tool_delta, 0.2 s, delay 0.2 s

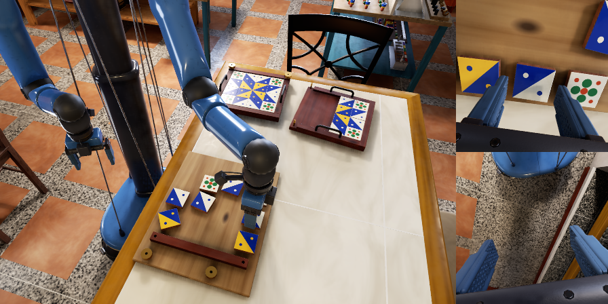R -417 771 650, 0 100 0, 98 0 21, 94. L 72 724 439, 0 100 0, 33 0 94, 61. Base. Camera 1793, 0 74 67, 100 -1 0

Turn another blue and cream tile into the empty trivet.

R500500500 L500502522500500500500 B500500500
